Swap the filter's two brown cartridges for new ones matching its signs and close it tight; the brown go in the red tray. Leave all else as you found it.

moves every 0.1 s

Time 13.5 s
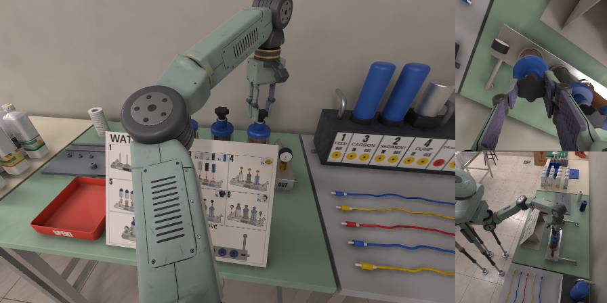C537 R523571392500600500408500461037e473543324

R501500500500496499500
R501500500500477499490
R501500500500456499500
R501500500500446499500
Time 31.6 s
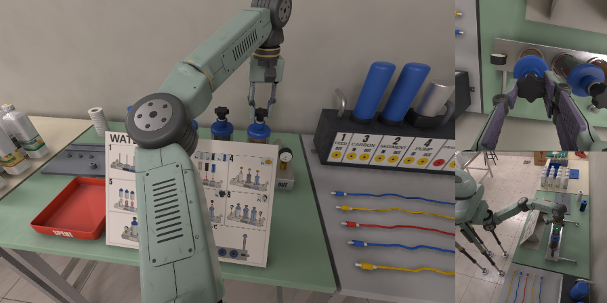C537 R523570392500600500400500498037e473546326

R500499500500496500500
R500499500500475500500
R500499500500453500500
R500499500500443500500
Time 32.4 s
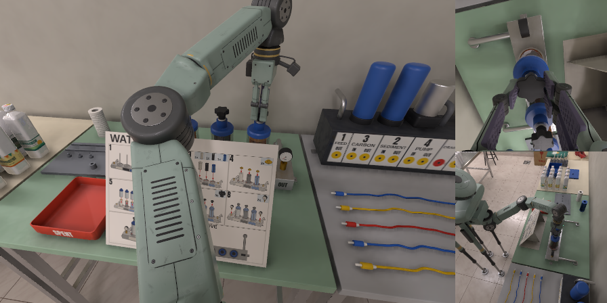C537 R522570391500600500480500402037e473543324

R500499500500439500500
R500498501500439500500
R500498501500439500500
R500498501500439500500e502489495
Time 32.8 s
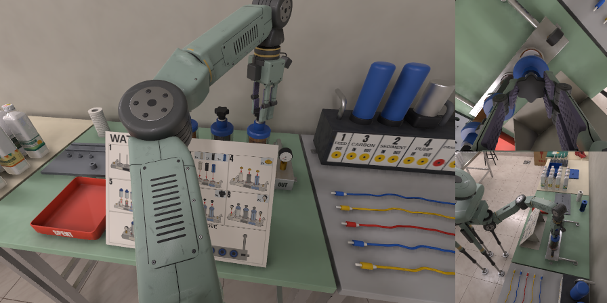C537 R523570391500600500565500424037e473540323

R500498501500439500500
R500498501500440500500
R500498501500439500500
R500498501500439500500
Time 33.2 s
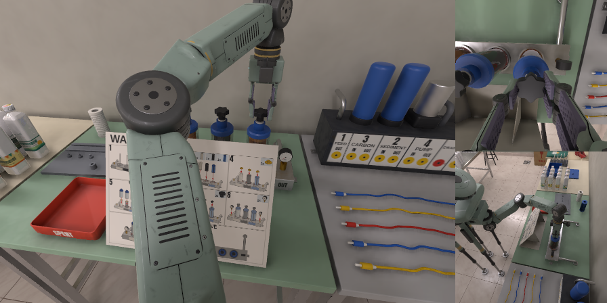C537 R523570391500600500600500502037e473536321

R500498501500439500500e502497498
R500498501500439500500
R499497501501439500500e501499499
R499497501501439500500e500502501
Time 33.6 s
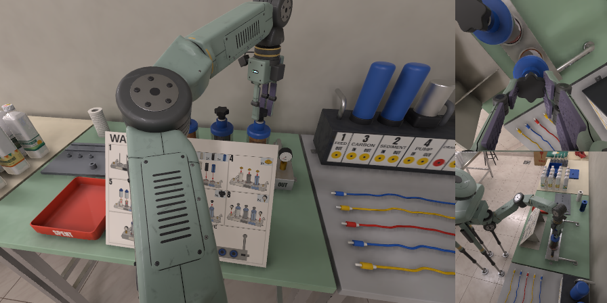C537 R523570391500600500560500580037e474535320

R499497501500439500500
R499497501500440500500e501500501
R499497501500440500500
R499497500500439500500e501496498
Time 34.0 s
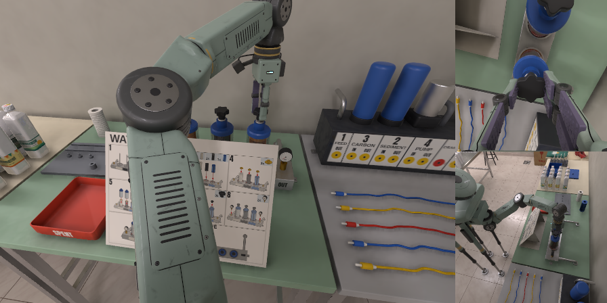C537 R523569391500600500476500597037e474535320

R499498500500442500500
R500500500500464500500
hold
R500500500
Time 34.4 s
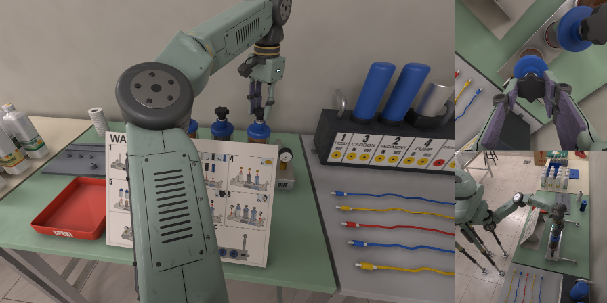C537 R523569391500600500437500578037e474533319

hold
R500497500
R501484497500502501500
R502469493500507501500
R507464480500518500500e502493496
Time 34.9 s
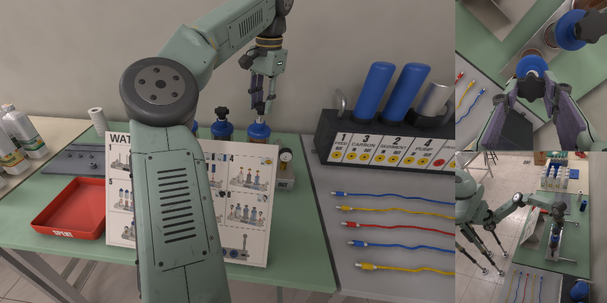C537 R523562390500600500441500581037e477531318

R511470467500530500500e491497495
R515486457500540500500e480499492
R517500451499545500500e476502492
R518508448499547500500
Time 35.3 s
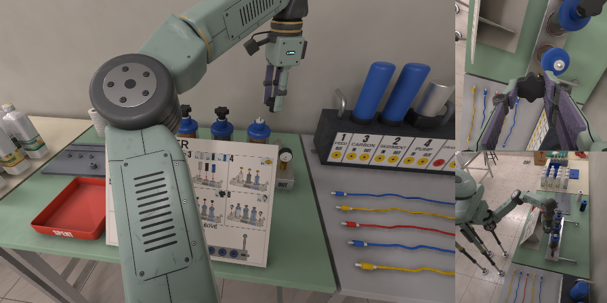C537 R529555373500600501492499600037e470530315

R517511449499547500500
R517514449499547500500
R518517450499547500500
R518522451498546500500e492522510
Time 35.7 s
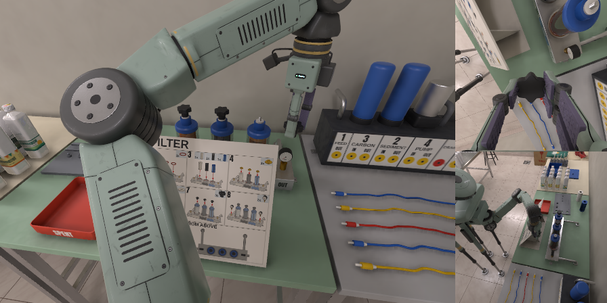C537 R537561352500600502557499582037e462534314

R516527454498543500500e495525513
R514533459499538500500e496527513
R513540463499534500500e498529514
R510546471499527500500e497527511
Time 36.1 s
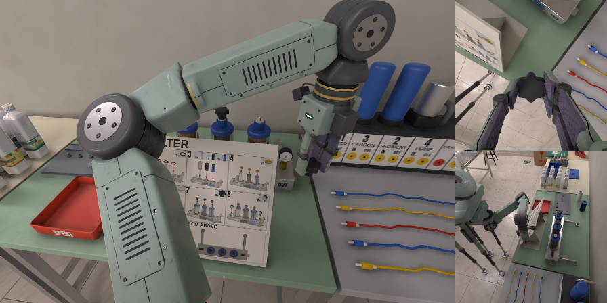C537 R543574334500600501593500538037e460545320

R508550478499520500500e493514503
R505553485499513500500e492512501
R503554490500508500500e493519504
R501555496500504499500e494526506
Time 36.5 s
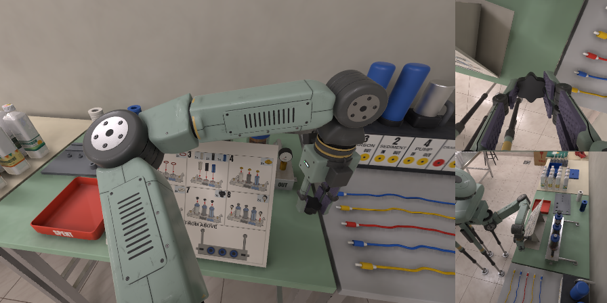C537 R546597327499600500599501516037e457553322

R500556499e494529506
R500553500
R500551500
R500542500
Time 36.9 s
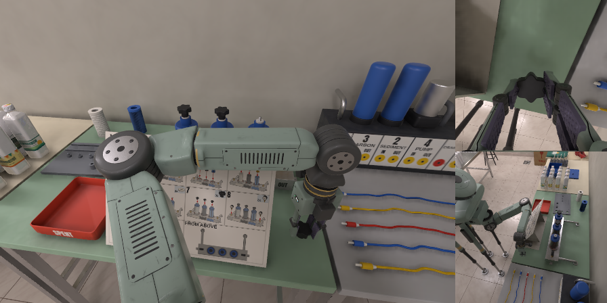C537 R546620326500600500599500515037e456564324

R500532500
R500516499
hold
hold
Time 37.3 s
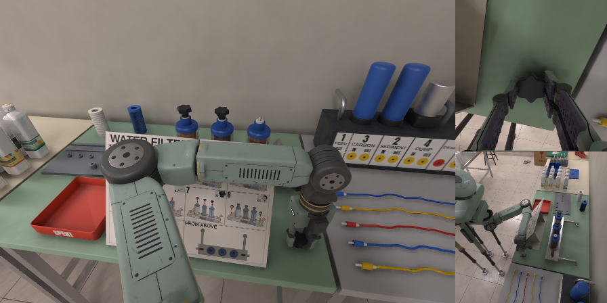C537 R546629326500600500599500515037e455568325

hold
R500500500500500500513
hold
hold
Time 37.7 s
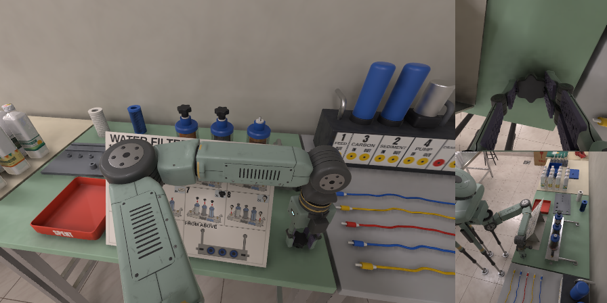C537 R546629326500600500599500515043e455568324

hold
hold
hold
R500491501
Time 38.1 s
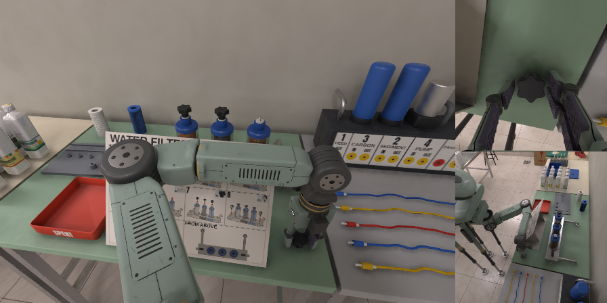C537 R546628326500600500599500515050e455568324

R500476501
R500462500
R500452500
R500448500e504478496
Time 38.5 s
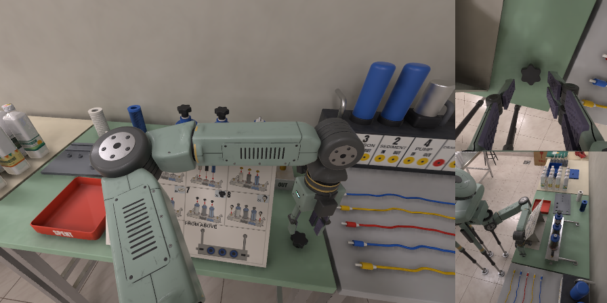C537 R546611327500600501599500515050e455560323

R500448500e505479496
R500448500e506476495
R499447502e507476495
R498447505
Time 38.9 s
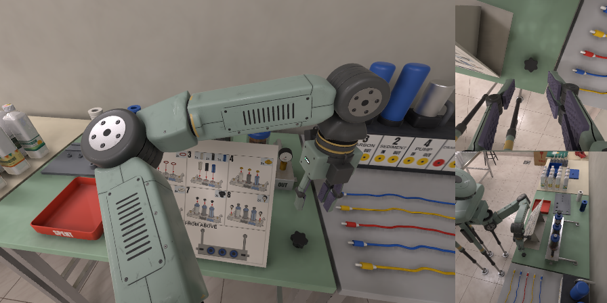C537 R545588327500600501599500515050e457551321

R497448510501501500500
R494452518503503500500
R491456525504504500500
R489462532505504500503
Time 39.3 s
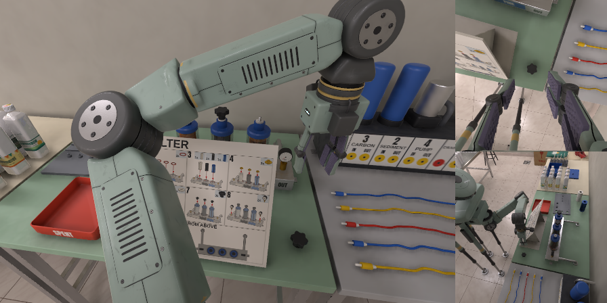C537 R542568336501600505599498511050e459542318

R486467540506504500500e504493498
R485476544507505500500e502499500
R483482548508506500500e500501501
R483488549508506500500
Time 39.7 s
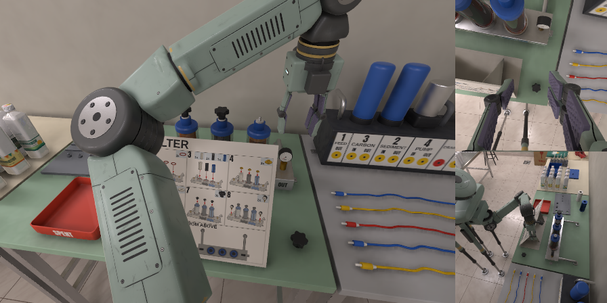C537 R536558354502599514600497503053e460541317

R482492550509506501500
R482496552509506501500
R482499552509506501500
R483507550509506501500
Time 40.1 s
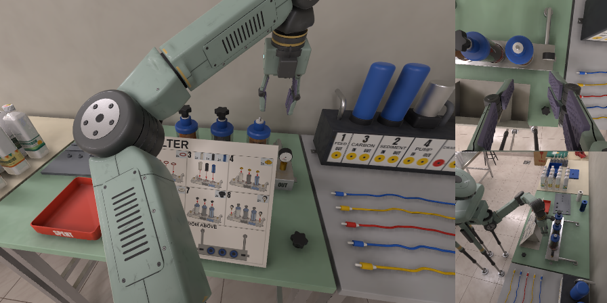C537 R528556376503597525600498494053e460542318

R484518547509505501500
R487530538507504500500
R490542527505503500500e487528505
R494544516504502501500
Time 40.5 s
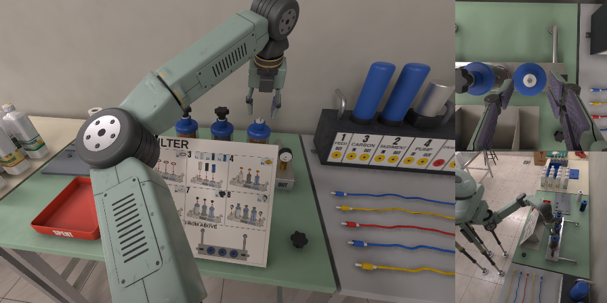C537 R523570390504594533599500488053e456550320

R498536506
R500522501
R500509500
R500503500
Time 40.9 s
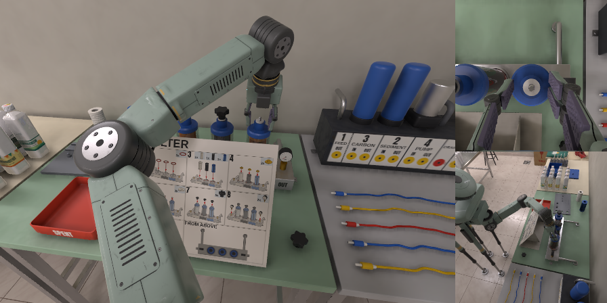C537 R522578391504594534599501488053e453555320

hold
R500500500500500499471
hold
hold
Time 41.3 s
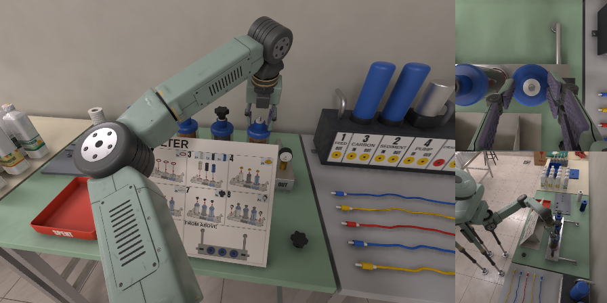C537 R522578391505594534599500488046e453556320

hold
hold
hold
hold
